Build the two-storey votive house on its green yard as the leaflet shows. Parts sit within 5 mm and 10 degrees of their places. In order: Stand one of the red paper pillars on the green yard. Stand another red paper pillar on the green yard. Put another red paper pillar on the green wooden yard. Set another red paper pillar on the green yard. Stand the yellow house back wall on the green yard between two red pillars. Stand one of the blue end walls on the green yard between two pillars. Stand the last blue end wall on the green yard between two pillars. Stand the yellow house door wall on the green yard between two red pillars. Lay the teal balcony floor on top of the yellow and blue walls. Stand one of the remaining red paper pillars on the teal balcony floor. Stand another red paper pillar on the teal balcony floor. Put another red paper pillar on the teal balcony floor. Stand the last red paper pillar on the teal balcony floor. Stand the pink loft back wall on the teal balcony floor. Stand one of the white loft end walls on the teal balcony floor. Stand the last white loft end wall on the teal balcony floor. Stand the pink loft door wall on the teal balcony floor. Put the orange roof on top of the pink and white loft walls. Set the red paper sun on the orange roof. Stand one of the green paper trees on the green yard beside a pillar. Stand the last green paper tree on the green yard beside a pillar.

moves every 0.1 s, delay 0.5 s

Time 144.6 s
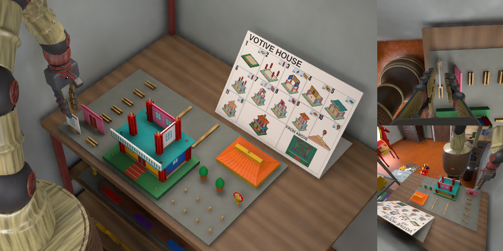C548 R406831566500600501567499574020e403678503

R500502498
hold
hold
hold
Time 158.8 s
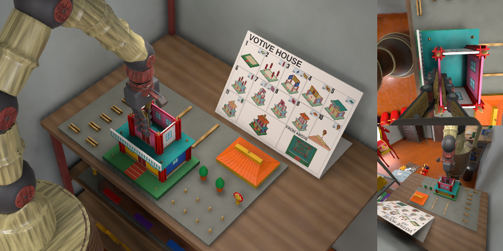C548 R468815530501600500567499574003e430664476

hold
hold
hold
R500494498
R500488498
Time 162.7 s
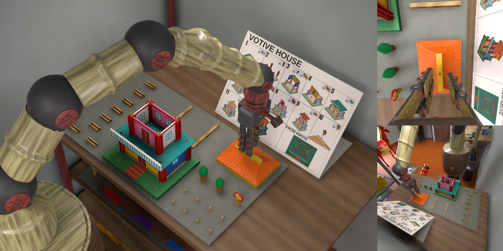C548 R546834530500600501567499574028e477699484

R499511500
R499507500500500500482
R499503500
R499501499
R499499500
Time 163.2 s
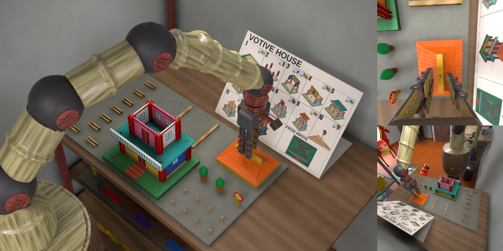C548 R546837530500600500567500574028e478701484

hold
hold
hold
hold
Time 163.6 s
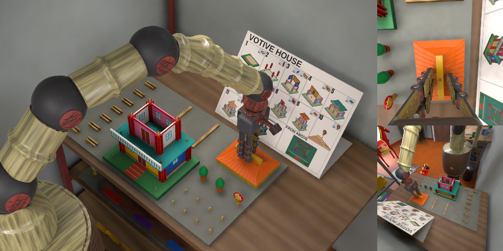C548 R546842530500600500567500574028e479704485

hold
hold
R499492499
R499482499
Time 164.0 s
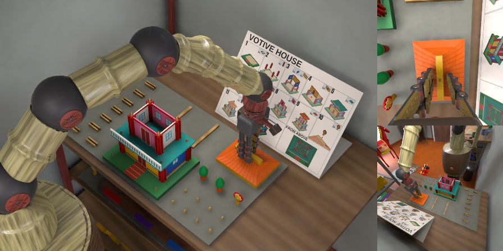C548 R546842530500600500567500574026e479704485

R499467500
R498454500
R498442500
R498437499
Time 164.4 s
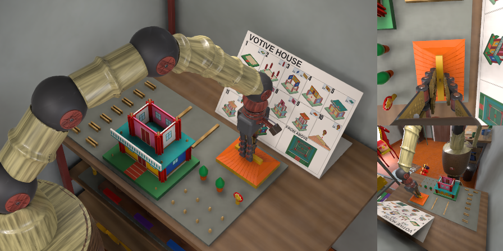C548 R546842530500600500567500574013e479704485

R496437500
R491442501
R478449502
R466456504
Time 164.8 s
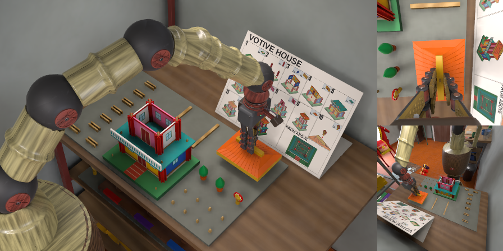C548 R546830530500600501567499574013e475697483

R453468504
R445477505
R439484506
R437485506
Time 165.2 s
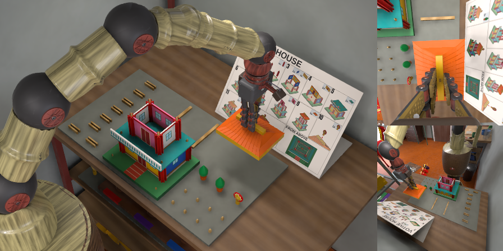C548 R544805530500600501567499574013e468683478

R436486506
R437486506
R441488505500500502500
R447489505
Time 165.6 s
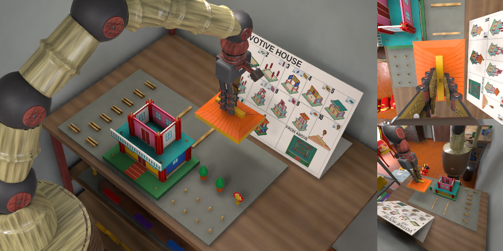C548 R526790531501600501567499574013e453670474

R455493504
R463499503
R473510502
R482519501
